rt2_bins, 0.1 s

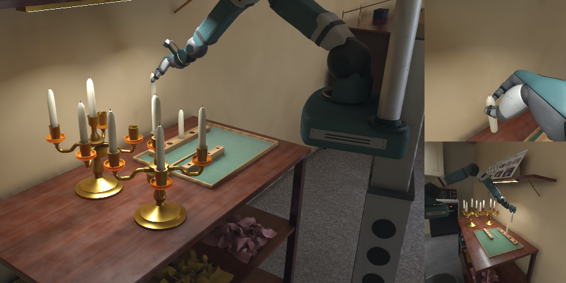R 777 -216 1030, 61 32 -72, 47 -88 0, 5, tips 15 31 124, 16 59 126, 6 44 64. Base. Camera -34 1277 1503, 33 -86 -40, -93 -36 2

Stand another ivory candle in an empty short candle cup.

0 137 146 138 128 128 135 255 128 128 128 128 128 128 128 128 128 128 128 128
